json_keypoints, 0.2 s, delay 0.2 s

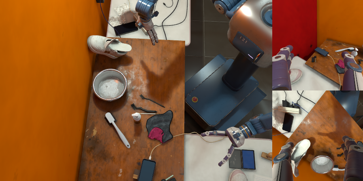R 435 -444 290, -5 -1 -100, -1 100 -1, 126, tips 0 -75 146, 12 74 147, -12 74 147. L 626 231 311, 93 -25 -29, -27 -96 -5, 126, tips 0 75 145, 12 -74 147, -12 -74 147. Camera 992 173 1576, -21 -29 -93, -76 65 -3
{"right": {"points": [440.6, -442.3, 410.0, 435.4, -516.8, 291.0, 434.2, -370.8, 289.2], "thumb": [0.0, -74.9, 145.6], "index": [11.5, 73.6, 146.8], "middle": [-11.5, 73.6, 146.8]}, "left": {"points": [515.3, 260.5, 346.2, 606.6, 160.8, 308.1, 646.1, 301.3, 314.8], "thumb": [0.0, 75.1, 145.5], "index": [11.5, -74.1, 146.5], "middle": [-11.5, -74.1, 146.5]}}

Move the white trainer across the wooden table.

{"right": {"points": [443.6, -437.9, 405.0, 442.0, -513.3, 289.0, 428.9, -376.4, 282.0], "thumb": [0.0, -62.8, 149.6], "index": [11.5, 64.5, 149.7], "middle": [-11.5, 64.5, 149.7]}, "left": {"points": [514.7, 259.1, 346.4, 605.9, 159.3, 308.2, 645.4, 299.9, 315.0]}}
